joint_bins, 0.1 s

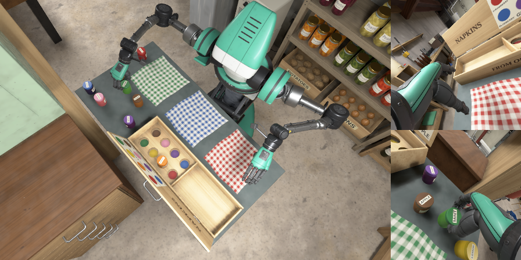R joints 101 98 -66 112 87 -68 17, 508 -448 99, 2 0 -100, 100 -2 2, 42, tips 15 17 124, 24 74 125, 7 73 125, -9 41 57, -21 41 52. L joints 70 99 -32 133 67 -60 51, 522 328 155, 35 2 -94, -94 -7 -35, 96, tips 15 12 123, 21 -106 124, 4 -106 125, -13 -107 122, -28 -104 102. Torso joints 113. Base. Camera 902 237 1264, -33 -18 -93, -59 81 5

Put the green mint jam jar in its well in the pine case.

131 120 136 122 129 117 126 71 128 128 128 128 128 128 128 128 128 128 128 128 128 128 128 128 128 128 128 128 128 128 255 128 128 128 128 128 128 128 128 128 128 128 128 128 128 128 128 128 128 128
